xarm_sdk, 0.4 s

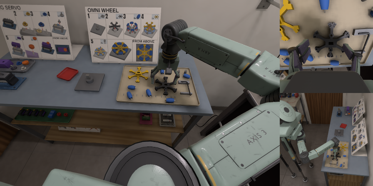R 674 -11 45, 0 0 -100, 8 -100 0, 98. Base. Camera 230 16 488, 60 13 -79, 21 -98 0
arm.set_servo_cartesian([674.1, -11.4, 44.6, 179.9, 0.2, 4.8])
arm.set_gripper_position(694)
base.move(0.0, 0.0, 0.0)

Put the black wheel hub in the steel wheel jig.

arm.set_servo_cartesian([674.2, -10.7, 21.4, 179.9, 0.1, 5.0])
base.move(0.0, 0.1, 0.0)
